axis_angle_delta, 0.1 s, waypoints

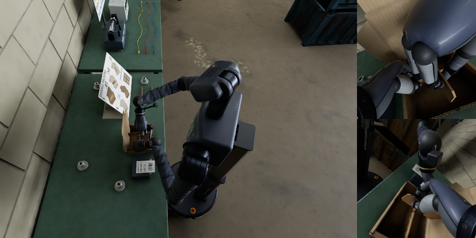R 420 -49 118, -4 9 -100, -43 90 9, 0, tips 15 40 124, 23 54 125, 6 53 125, -10 43 56, -22 42 51. L 434 16 51, 14 -28 -95, -91 -41 -2, 0, tips 16 -41 125, 24 -54 126, 6 -54 125, -10 -43 56, -22 -42 51. Base. Camera 98 477 1284, 10 -51 -85, -95 -30 7

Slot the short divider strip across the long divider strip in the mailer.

right position: 0.1 0.0 -0.6; gripper: 0.0; thumb: 0.0 1.1 -0.4; index: -0.1 -0.6 -0.2; middle: 0.0 -0.5 -0.3; ring: 0.0 0.0 0.0; little: 0.0 0.0 0.0
left position: 0.0 0.0 -0.2; rotation: -0.19 -0.98 0.03 0.2; thumb: 0.2 -1.3 -0.4; index: -0.1 0.6 -0.2; middle: -0.1 0.7 -0.3; ring: 0.0 0.0 0.0; little: 0.0 0.0 0.0
base: 0.0 0.0 0.0
